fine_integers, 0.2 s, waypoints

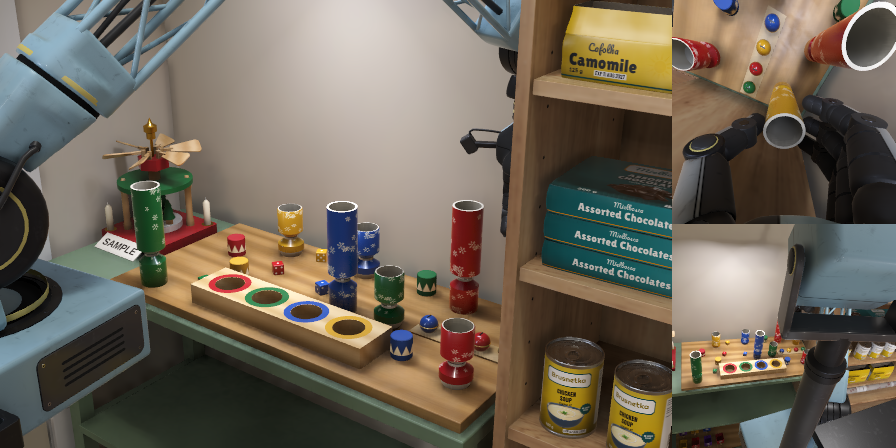R 766 -328 194, 3 1 -100, 96 27 3, 46, tips 0 -36 176, 30 31 178, 0 33 179, -30 31 178. Camera -440 -733 717, 79 49 -38, 52 -85 -1
76616,-32772,19371,18928,24852,318,4569,0,-3563,17630,3034,3090,17818,0,3336,17857,-3034,3089,17818

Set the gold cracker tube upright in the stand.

76621,-32798,19320,18927,24855,320,2953,0,-2663,17330,3034,2863,17736,0,2736,17657,-3034,2862,17736
